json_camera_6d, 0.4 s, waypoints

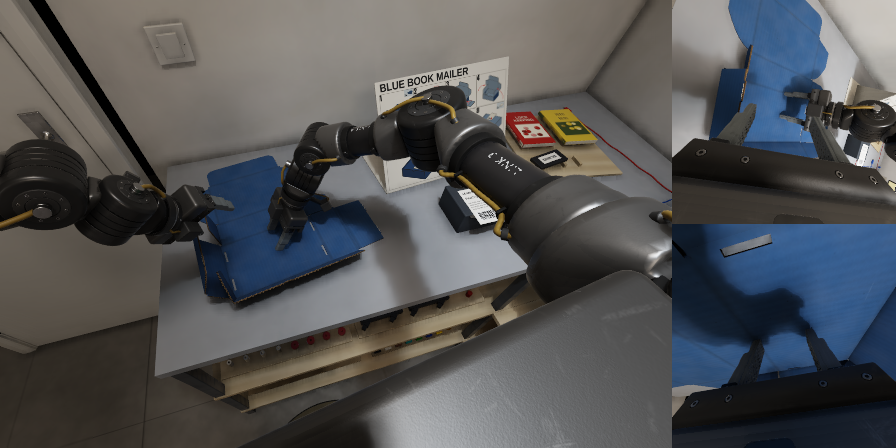R -155 31 793, -43 69 58, 42 73 -55, 59. L -250 -12 617, 22 3 97, 80 -58 -17, 75. Base. Camera 668, 0 -61 -80
{"right": {"position": [-0.155, 0.031, 0.793], "rotation": [0.800, -0.009, 0.599, 0.418, 0.726, -0.547], "gripper": 0.059}, "left": {"position": [-0.250, -0.012, 0.617], "rotation": [-0.558, -0.815, 0.155, 0.799, -0.578, -0.165], "gripper": 0.075}, "base": [0.000, 0.000, 0.000]}

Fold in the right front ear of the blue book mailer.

{"right": {"position": [-0.153, 0.028, 0.785], "rotation": [0.803, -0.010, 0.596, 0.417, 0.724, -0.550], "gripper": 0.060}, "left": {"position": [-0.200, -0.002, 0.670], "rotation": [-0.398, -0.903, 0.161, 0.906, -0.360, 0.221], "gripper": 0.075}, "base": [0.000, 0.000, 0.001]}
